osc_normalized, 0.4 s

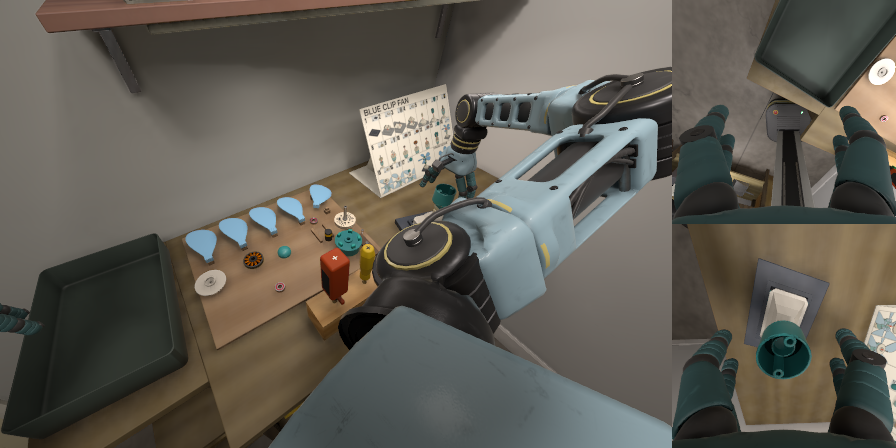R 94 -712 956, 2 -1 -100, 88 -47 2, 109, tips 19 -63 132, 19 63 132, -19 62 132, -19 -63 132. L 509 45 1080, 0 0 -100, 0 -100 0, 112, tips 19 66 131, 19 -66 131, -19 -66 131, -19 66 131. Base. Head -62 45. Camera 90 -76 1400, 33 -62 -71, -88 -47 0

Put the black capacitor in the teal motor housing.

[0.002, 0.015, 0.103, 0.000, 0.000, 0.007, -0.64, 0.000, 0.077, 0.000, 0.000, -0.070, 0.000, 0.000, -0.082, 0.001, 0.000, 0.074, 0.001, 0.000, 0.004, -0.002, 0.000, 0.000, 0.000, -1.00, 0.000, 0.000, 0.000, 0.000, 0.000, 0.000, 0.000, 0.000, 0.000, 0.000, 0.000, 0.000, 0.000, 0.000, 0.000, 0.000, 0.000]
